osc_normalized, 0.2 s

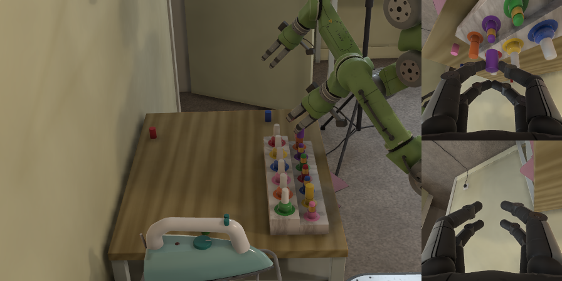R 436 -512 141, 56 -27 -78, 44 90 0, 29, tips 18 -22 147, 18 23 147, -18 22 146, -18 -22 146. L 387 -77 138, 47 -42 -77, 67 74 0, 15, tips 18 16 146, 18 -16 146, -18 -6 143, -18 6 143. Base. Camera 530 1343 946, 6 -85 -52, -100 -4 -5

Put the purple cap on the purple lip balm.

[-0.020, -0.061, 0.000, 0.000, 0.000, 0.000, 0.54, 0.000, 0.000, 0.000, 0.000, 0.000, 0.000, 0.000, 0.000, 0.000, 0.000, 0.000, 0.000, -0.019, -0.005, -0.078, 0.000, 0.000, 0.000, 0.99, 0.000, 0.000, 0.000, 0.000, 0.000, 0.000, 0.000, 0.000, 0.000, 0.000, 0.000, 0.000, 0.000, 0.000, 0.000]
